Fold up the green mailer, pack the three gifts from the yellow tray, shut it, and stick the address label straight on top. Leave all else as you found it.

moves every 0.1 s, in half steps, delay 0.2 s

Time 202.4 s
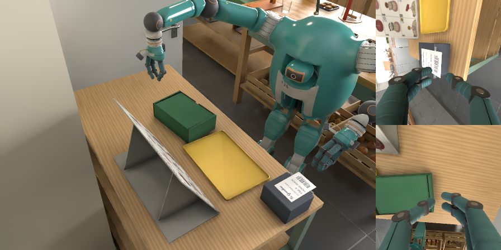C541 R469680531500600500435500576011t500485646i512514647m488514647e522627583 L610699423436565460556576534026t500522646i512480646m488479646e715628455

L481534495493500511500
Re501500502 L472518488496500509500e481530483
L468506482497500506500e480528486
L471504482498500504500e481524488
R502500499 L476500484e488518491
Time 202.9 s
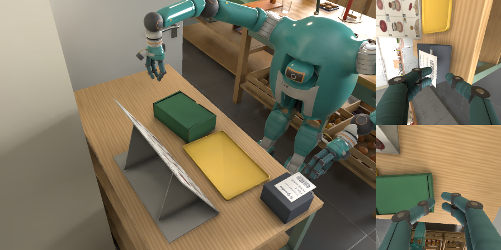C541 R469680531500600500435500576011t500485646i512514647m488514647e522627583 L605707421430556456547583530026t500522646i512480646m488479646e711636451

L483500487498500501500
L490500494
hold
hold
hold
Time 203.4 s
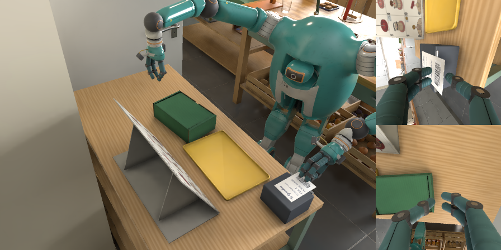C541 R469680531500600500435500576011t500485646i512514647m488514647e522627583 L600707418429555455546584529026t500522646i512480646m488479646e708641448

Lt500495499i500504500m500504500
Lt500494500
Li500504500m500505500
Lt500495500i500504500m500505500
Lt500495500i500504500m500505500
Lt500495500i500504500m500505500
Lt500495500i500504500m500505500
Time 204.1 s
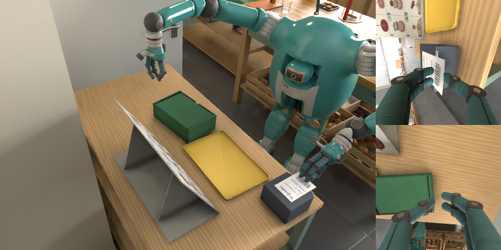C541 R469680531500600500435500576011t500485646i512514647m488514647e522627583 L600707418429555455546584529015t500516646i512484646m488484646e708641448

Lt500495500i500504500m500505500
Lt500495500i500504500m500505500
Lt500495500i500505500m500505500
Li500505500m500505500
Lt500500499i500505500m500500499e504510500
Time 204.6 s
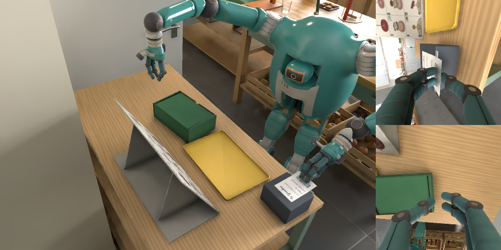C541 R469680531500600500435500576011t500485646i512514647m488514647e522627583 L600707418429555455546584529002t500509646i512489646m488491647e708641448

Lt500496498i500501499m500503498
Lt500492496i500503498m500505497
Lt500488495i500505497m500508497
Li500507497
hold
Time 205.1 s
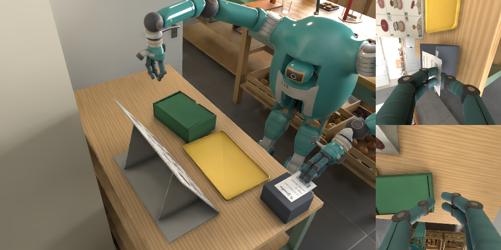C541 R469680531500600500435500576011t500485646i512514647m488514647e522627583 L600707418429555455546584529000t500508646i512491647m488492646e708642448

Lt500491496
hold
hold
hold
hold
